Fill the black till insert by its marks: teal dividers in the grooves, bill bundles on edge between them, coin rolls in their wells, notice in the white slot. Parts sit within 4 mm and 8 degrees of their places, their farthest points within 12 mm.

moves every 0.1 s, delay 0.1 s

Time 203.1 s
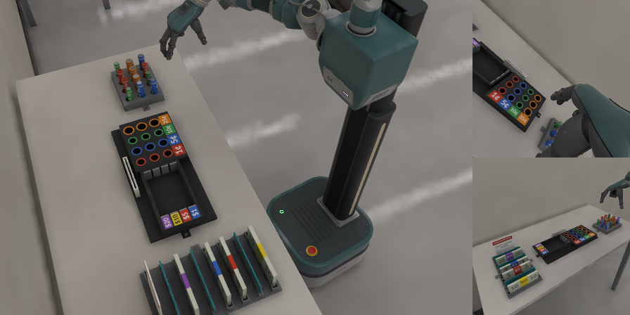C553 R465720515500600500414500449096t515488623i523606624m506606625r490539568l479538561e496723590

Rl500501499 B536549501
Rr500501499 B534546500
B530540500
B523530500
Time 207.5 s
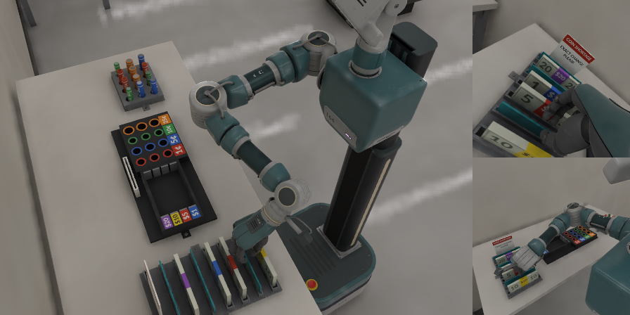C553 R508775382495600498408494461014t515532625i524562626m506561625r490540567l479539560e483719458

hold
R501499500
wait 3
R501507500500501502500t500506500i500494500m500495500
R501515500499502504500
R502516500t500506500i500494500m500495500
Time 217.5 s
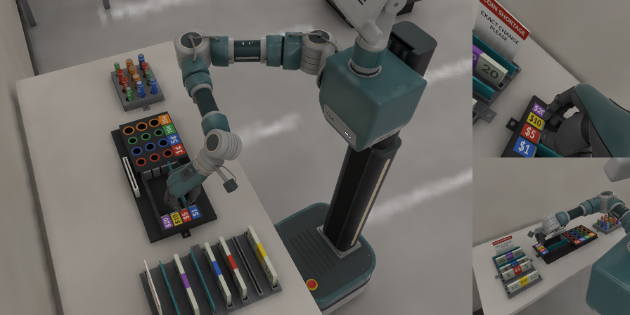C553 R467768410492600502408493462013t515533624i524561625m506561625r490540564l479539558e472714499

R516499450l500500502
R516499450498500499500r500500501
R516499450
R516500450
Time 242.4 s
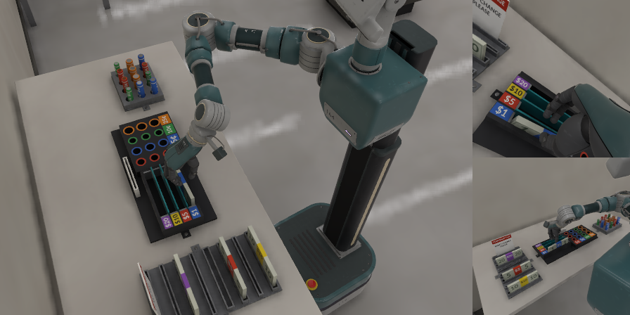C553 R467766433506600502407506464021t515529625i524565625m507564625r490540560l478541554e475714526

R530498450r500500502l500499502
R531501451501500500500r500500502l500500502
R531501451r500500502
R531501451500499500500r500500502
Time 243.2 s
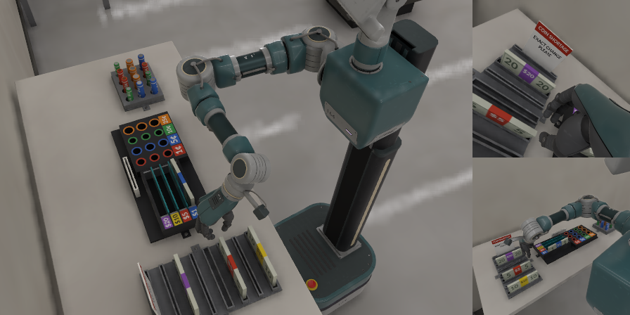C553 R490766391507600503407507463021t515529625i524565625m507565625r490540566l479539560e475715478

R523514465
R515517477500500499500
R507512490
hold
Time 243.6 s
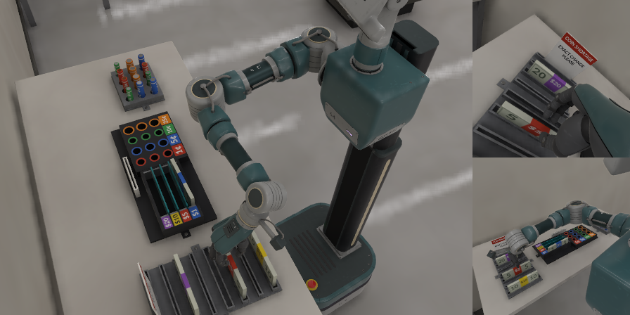C553 R498772378508600504408509463021t515529625i524565625m507565625r490540566l479539560e482717462

hold
hold
R500507500t500503500i500497500m500497500
R500513500t500506500i500495500m500495500
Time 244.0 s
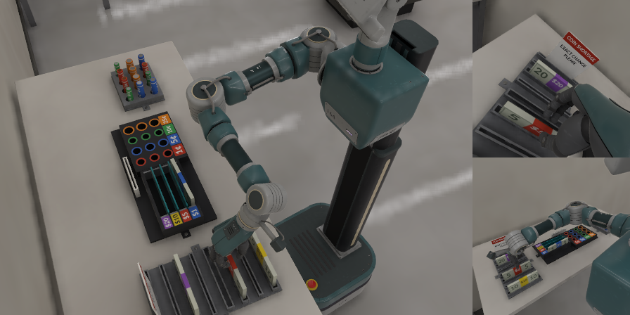C553 R498773378508600504408509462020t515529625i524565625m507564625r490540566l479539560e482719461

R500514500i500495500m500495500
R501510500t500505500i500495500m500495500
R502506500t500505500i500495500m500495500
Rt500501500i500495500m500494500
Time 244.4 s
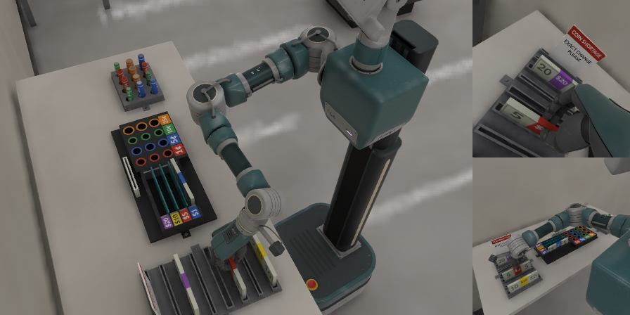C553 R498778378508600504408509463009t515534625i524559626m507559626r490540566l479539560e482721461

R501501500t500503499i500499499m499499499
Rt501508497i499498499m499498498r500500499l500500499
Rt501514495i499497498m499496497r500500497l500500497
Rt501515495i499494498m500494497l501500497
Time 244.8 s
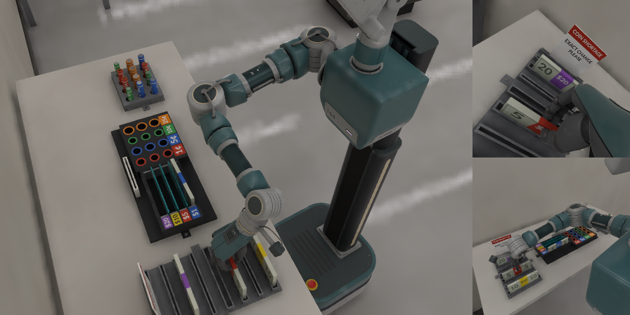C553 R498778378508600504408509462007t515535624i524558625m506558625r490540565l479539559e482721461

R501496500t501513496r500500497
R501492501m500493497r500500497l501501497
R501483501
R499475503r500500497l500500498
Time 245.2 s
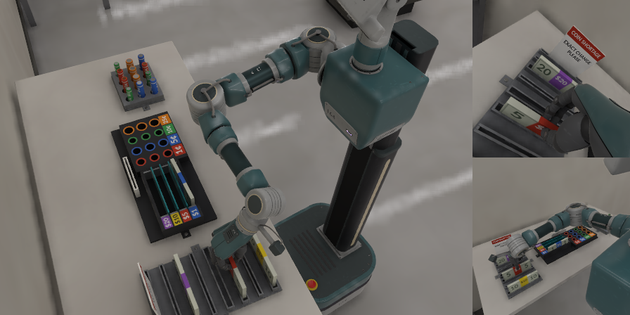C553 R498775378508600504408509462006t515536624i524558625m507558625r491540561l480540555e482719461

R492468512r500500497l500500498
R484467524
R477472534
R473480539r499501498l500501498
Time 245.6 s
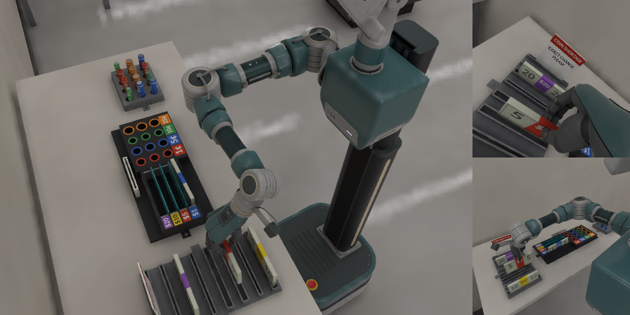C553 R493764385508600504408508462006t515536624i524558625m507558625r491540559l479540553e479714467

R471487542e485498548
R471490542e488500549
R472493542r500502499l500501499e491497549
R472494542e494495550
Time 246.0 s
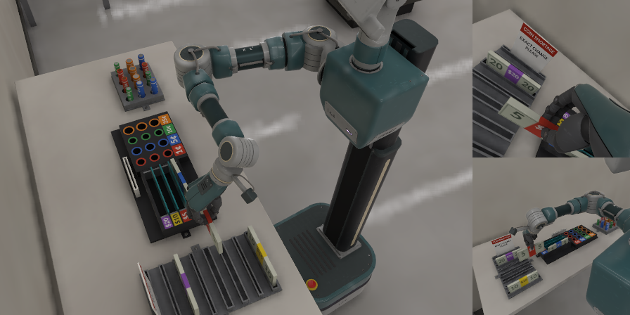C553 R481759402508600504408508462006t515536624i524558625m507558625r490541557l479541552e473711486

R471494542e497499552
R471494542e500498552
R471497542
R471499542
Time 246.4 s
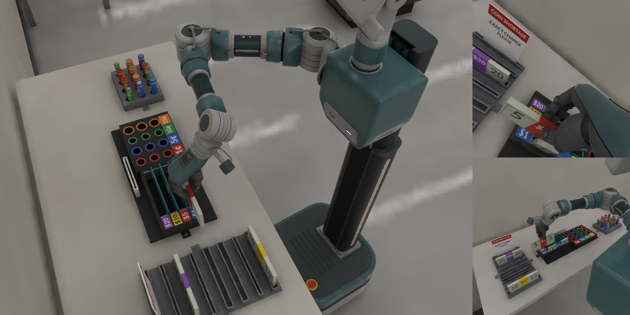C553 R469757420508600503408508462006t515536624i524558625m507558625r490542556l478541551e472710507

R471501541
R474506539
R481513529500500501500
R489517517
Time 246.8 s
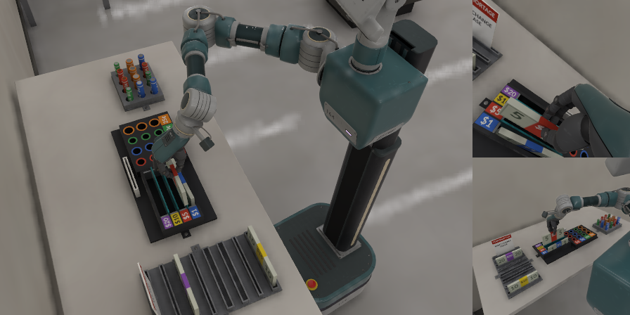C553 R457758437508600503408508462006t515536624i524558625m507558625r490542556l478541551e476710527

R496513506
hold
hold
hold
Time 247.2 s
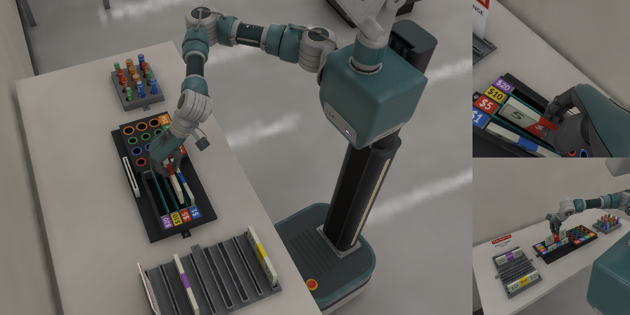C553 R455763440507600504408508462006t515536624i524558625m507558625r490542556l478541551e477712531

hold
hold
R502498499
hold
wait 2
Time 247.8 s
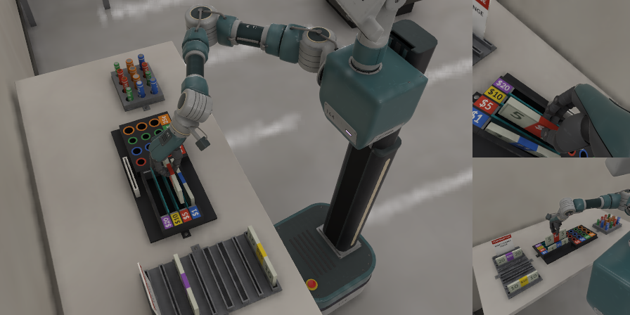C553 R455763440507600504408508462006t515536624i524558625m507558625r490542556l478541551e477712531

R501507499
R500515499
R500526499
R501531500
R502527500
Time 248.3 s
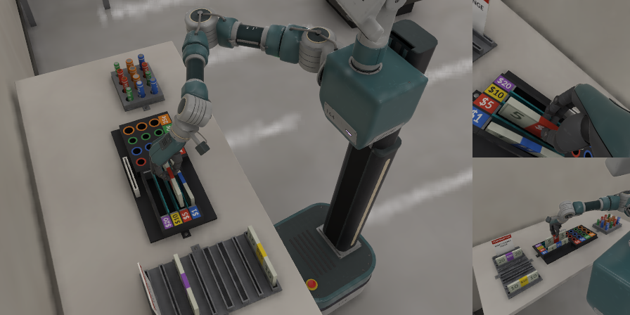C553 R455770439507600504408508462006t515536624i524558625m507558625r490542556l478541551e477716531

R502517500
R502508500
hold
hold
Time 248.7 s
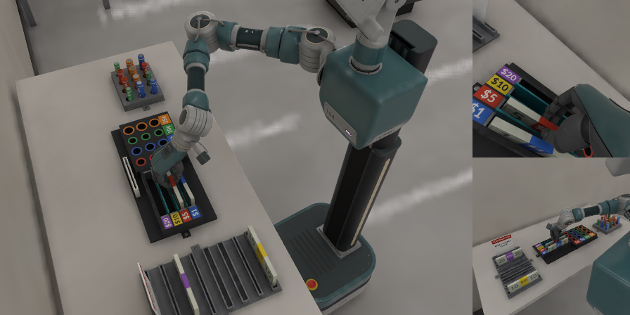C553 R455777440507600503408508462006t515536624i524557625m507558625r490542556l478541551e477718531

R501501499t501507498i499497499m499497499
R501502499t501500500i500499500m500499500
Rt500499500i500501500m500501500
R502500500t500499500i500503500m500502500
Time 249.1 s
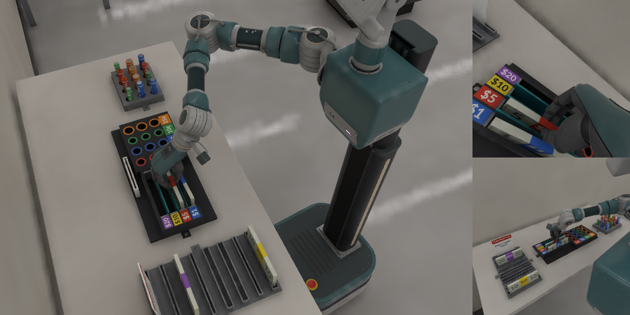C553 R455777439507600503408507462008t515534625i524557625m507558625r490542556l478541551e477718530

R502489500t500499499i500504500m500503499
R505477498t500498500i500505501m500504500
R516471487t500495500i500506501m500505500r500500503l500500502
R531475476t500496500i500504500r500499504l500499503
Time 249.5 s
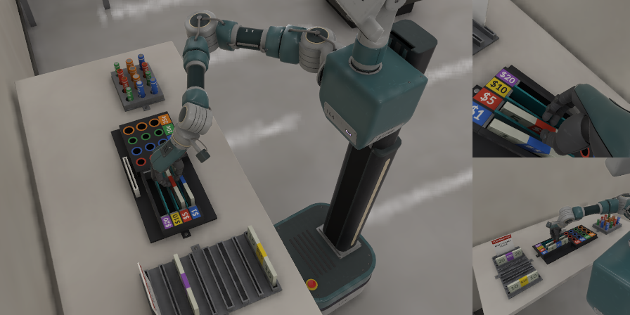C553 R455773439507600503408508462013t515533624i524560625m507561625r490542556l478541551e477717531

R540484467r500497505l501498506e490494466
R543494465r500499505
R544498464r500500504l500500503
R545500464r500501503l500500502
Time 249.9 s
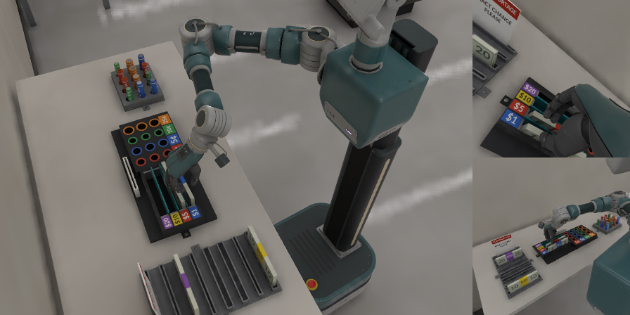C553 R471766426507600504408508462020t515529624i524564625m507565625r490540563l479539557e473715512

R544499464r500500502l500500502
R544499465r500500502
R544499465
R544499464
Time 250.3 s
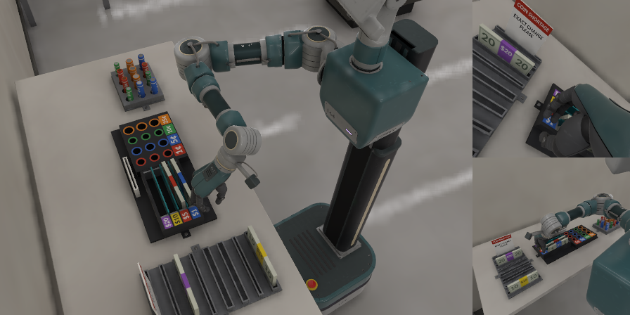C553 R486765412507600504408508462020t515529624i524564625m507565625r490540565l479539559e472716496

R544500464
R544502464
R544505465e518491449
R541508467e520490453
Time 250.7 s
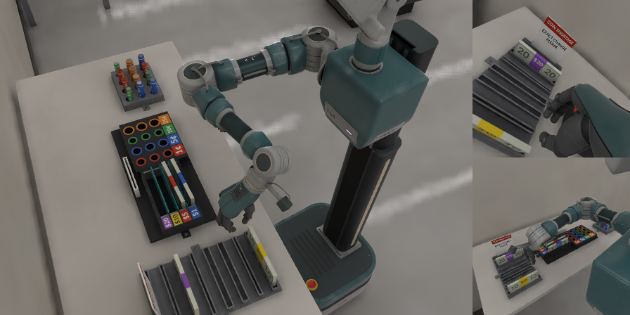C553 R506766395507600504408508462020t515529624i524564625m507565625r490541566l479540559e479716468

R531513475
R520517485
R509512494
R503505499
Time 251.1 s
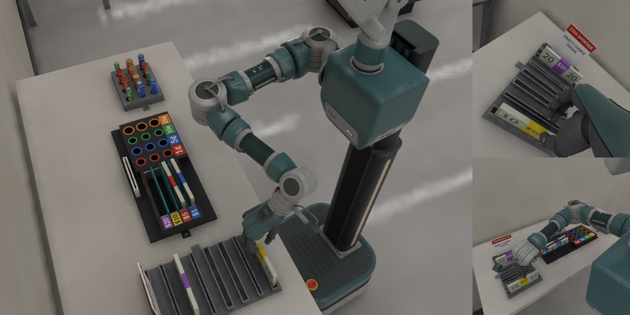C553 R517771386507600504408508462020t515529624i524564625m507565625r490541566l479540559e484716458

hold
hold
hold
hold
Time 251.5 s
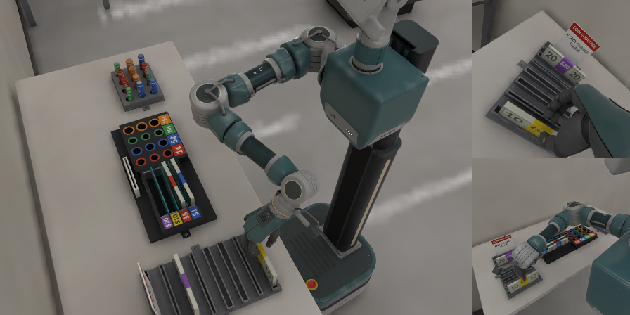C553 R517772386507600504408508462020t515529624i524564625m507565625r490541566l479540559e484717457

R501506500t500505500i500496500m500495500
R501513500
R501514500i500496500m500495500
R501510500t500504500i500496500m500495500
R501506500t500504500i500496500m500495500
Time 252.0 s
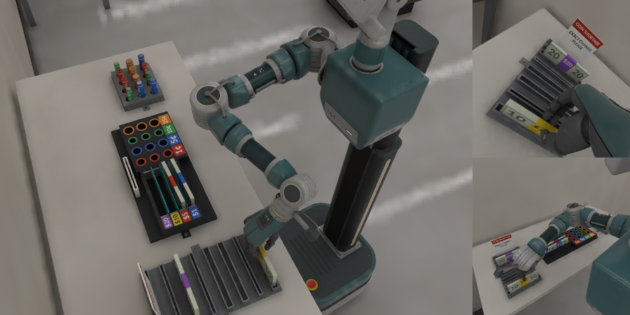C553 R517776386507600504408508462012t515533624i524561625m507560625r490541566l479540559e484719457

Rt500502500i500496500m500499500
Rt500499500
Rt501506498i499499499m499497498
Rt501511497i499497499m499494498r500500497l500500498
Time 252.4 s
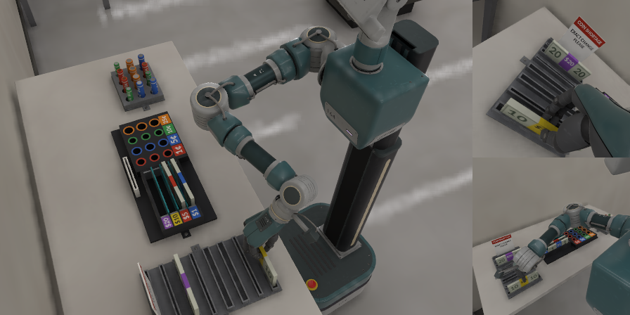C553 R517778386507600504408508462009t515533625i524557626m507558626r490541566l479540559e484720457

Rt501515495i499495498m499493497
R501497500r500500497l501500497
R501492500i499494498m500493497r500500497
R500481501l501501498
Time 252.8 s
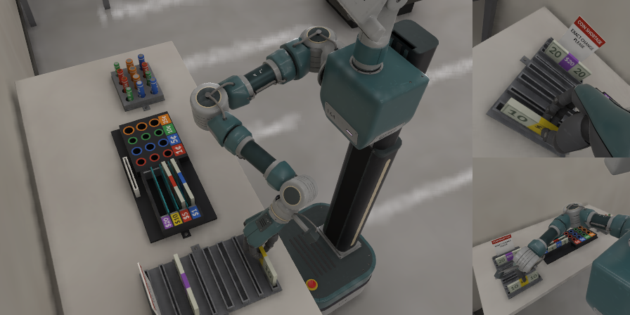C553 R517777386507600504408508462006t515536624i524557625m506557625r490541563l479540557e484720457

R497472504r500500497l500500498
R484467512
R470468522t501512496r500500497l500500498
R460474529e478488545
